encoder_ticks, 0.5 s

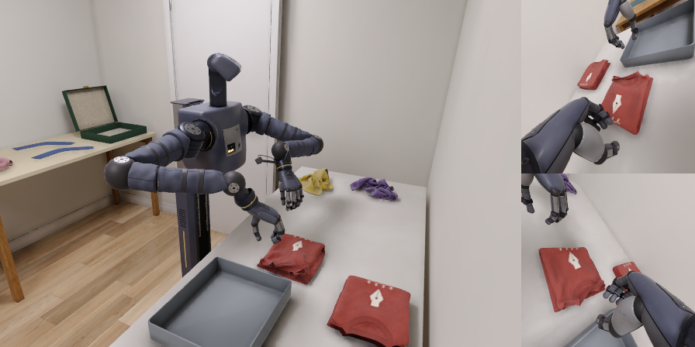R joints 60 86 -68 123 84 -47 1, 445 -315 164, 0 0 -100, 81 58 0, 30, tips 15 24 124, 21 69 125, 4 69 125, -12 69 122, -27 72 109. L joints 67 25 -83 128 40 -81 60, 390 -36 143, 0 0 -100, -77 64 0, 30, tips 15 -24 124, 21 -69 125, 4 -69 125, -13 -70 121, -27 -72 109. Torso joints 706. Base. Camera 858 -1148 742, -43 82 -36, 88 47 2
2727,3032,1275,3443,2998,1513,2057,30,15,24,124,21,69,125,4,69,125,-12,69,122,-27,72,109,2814,2333,1102,3506,2500,1123,2732,30,15,-24,124,21,-69,125,4,-69,125,-13,-70,121,-27,-72,109,706,0,0,2048

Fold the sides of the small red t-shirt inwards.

2648,3017,1226,3561,2660,1582,2403,46,15,16,124,21,77,125,4,77,125,-12,77,122,-27,79,109,2750,2258,1049,3450,2330,1082,2848,46,15,-16,124,21,-77,125,4,-77,125,-13,-78,121,-27,-80,109,706,0,0,2048
